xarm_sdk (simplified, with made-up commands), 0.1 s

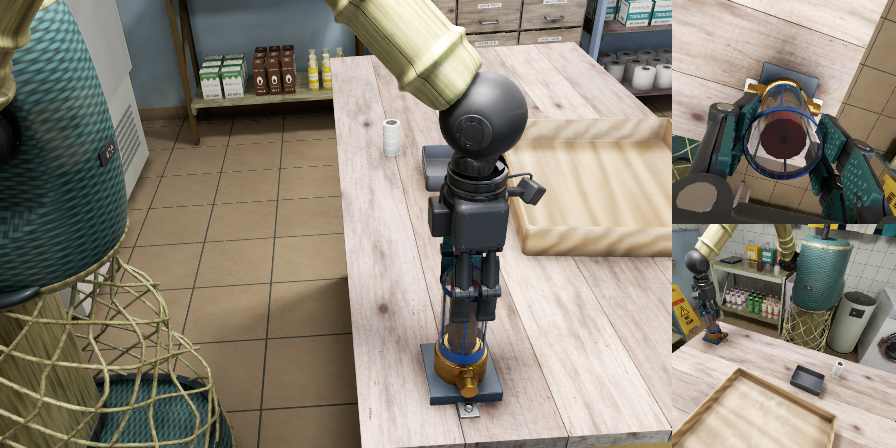R 769 -316 1013, 0 0 -100, 11 -99 0, 57. Camera 676 -893 1511, -9 82 -57, 100 7 -5
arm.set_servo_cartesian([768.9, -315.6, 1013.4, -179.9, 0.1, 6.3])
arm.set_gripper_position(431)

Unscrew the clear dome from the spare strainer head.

arm.set_servo_cartesian([767.8, -316.0, 1013.6, -179.9, 0.1, 24.0])
arm.set_gripper_position(332)
